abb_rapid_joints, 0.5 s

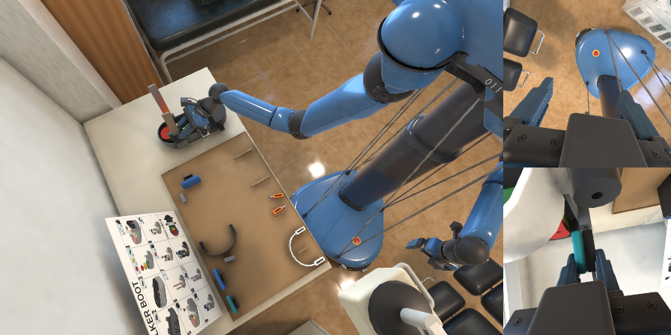R joints 78 18 73 50 -62 112, 349 -739 127, 77 -32 -56, 39 92 0, 26. L joints 0 -46 140 0 -95 0, 165 216 104, 0 0 -100, 0 -100 0, 94. Torso joints 755. Base. Camera 563 -199 1121, -26 -22 -94, -63 78 -1
T_ROB_R: MoveAbsJ [77.7,17.6,73.2,50.4,-62.0,112.1], vmax, fine, tool0;
T_ROB_R: g_MoveTo 25.8;
T_ROB_L: MoveAbsJ [0.1,-45.8,140.4,0.0,-94.6,-0.1], vmax, fine, tool0;
T_ROB_L: g_MoveTo 94.0;
Set_torso [754.6];
Set_base [0.0,0.0,0.0];

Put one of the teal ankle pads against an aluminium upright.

T_ROB_R: MoveAbsJ [77.7,17.7,71.9,50.8,-61.3,111.0], vmax, fine, tool0;
T_ROB_R: g_MoveTo 38.8;
